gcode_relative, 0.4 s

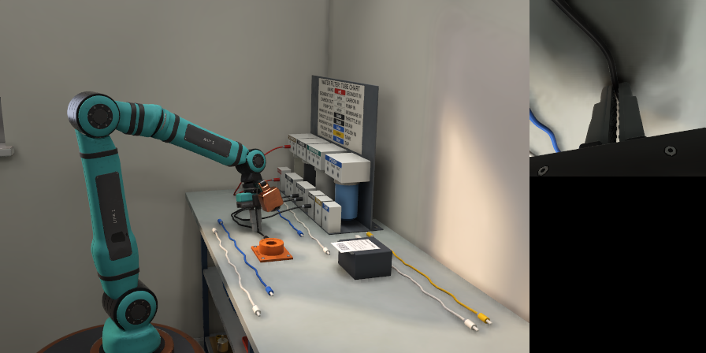R 494 65 18, 3 -24 -97, 99 11 0, 5. Camera -33 -1621 623, 30 92 -24, 95 -31 0

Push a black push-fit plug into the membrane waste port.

G91 G1 X-0.7 Y-0.1 Z-0.1 A0.4 B-0.2 C0.0 S28.9
